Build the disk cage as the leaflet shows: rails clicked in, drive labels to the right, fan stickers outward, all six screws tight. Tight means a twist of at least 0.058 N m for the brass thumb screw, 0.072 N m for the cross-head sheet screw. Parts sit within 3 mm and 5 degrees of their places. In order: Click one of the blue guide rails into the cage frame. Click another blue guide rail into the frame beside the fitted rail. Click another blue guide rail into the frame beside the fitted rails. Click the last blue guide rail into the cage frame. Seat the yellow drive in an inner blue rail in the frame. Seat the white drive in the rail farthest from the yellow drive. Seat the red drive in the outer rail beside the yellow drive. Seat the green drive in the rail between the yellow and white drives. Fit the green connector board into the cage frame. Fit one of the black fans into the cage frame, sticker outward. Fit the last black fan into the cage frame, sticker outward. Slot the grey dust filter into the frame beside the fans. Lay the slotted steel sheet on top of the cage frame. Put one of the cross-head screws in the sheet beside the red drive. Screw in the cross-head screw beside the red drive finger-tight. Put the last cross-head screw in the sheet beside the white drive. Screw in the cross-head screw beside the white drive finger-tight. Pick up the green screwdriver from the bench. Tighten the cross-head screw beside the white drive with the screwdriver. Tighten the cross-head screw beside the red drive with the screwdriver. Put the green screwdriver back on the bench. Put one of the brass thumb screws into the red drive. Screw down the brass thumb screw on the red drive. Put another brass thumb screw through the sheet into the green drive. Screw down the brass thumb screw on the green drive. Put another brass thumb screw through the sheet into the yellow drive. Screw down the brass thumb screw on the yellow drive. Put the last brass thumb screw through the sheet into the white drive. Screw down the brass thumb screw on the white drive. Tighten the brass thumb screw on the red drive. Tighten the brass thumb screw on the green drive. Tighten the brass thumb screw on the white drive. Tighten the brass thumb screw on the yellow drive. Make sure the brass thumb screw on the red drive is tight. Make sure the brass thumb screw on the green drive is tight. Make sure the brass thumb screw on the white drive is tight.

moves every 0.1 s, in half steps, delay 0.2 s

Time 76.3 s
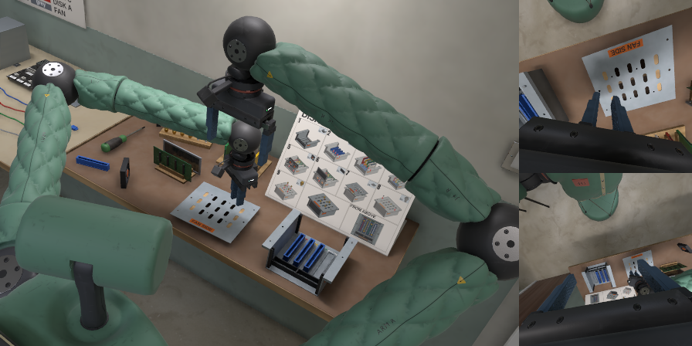C537 R511639447500600500417500555110e610622381 L512732519501600499453501588021e383668534

L386500552500524502500e391538474
L386500552500524500500e394540467
L386500551502522500500e399538463
L385500554502522502500e403540460
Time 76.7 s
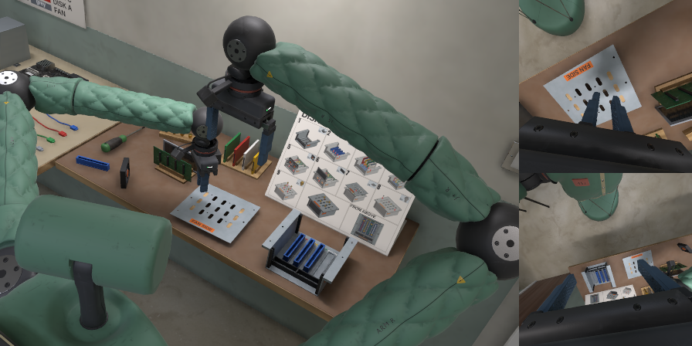C537 R511639447500600500417500555110e610622381 L487733531501600499469501595021e357676527

L388502551500522502500e413540459
L390502551500522502500e418540456
L388500551500522502500e422540453
L388500551500522502500e428538452
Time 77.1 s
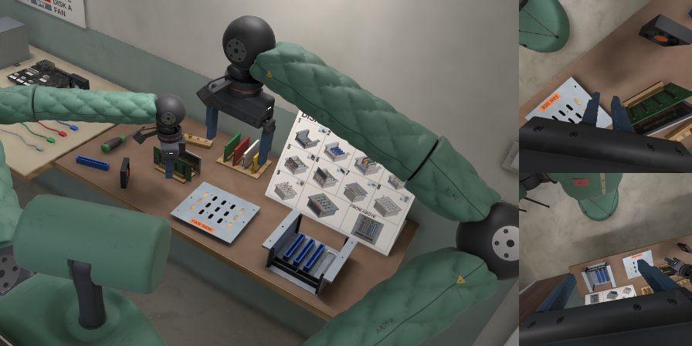C537 R511639447500600500417500555110e611622381 L461734543501600499486501599021e335685516

L388500551502522502500e434536451
L386500552502522502500e438538451
L384500552500522500500e446534451
L390500549500522500500
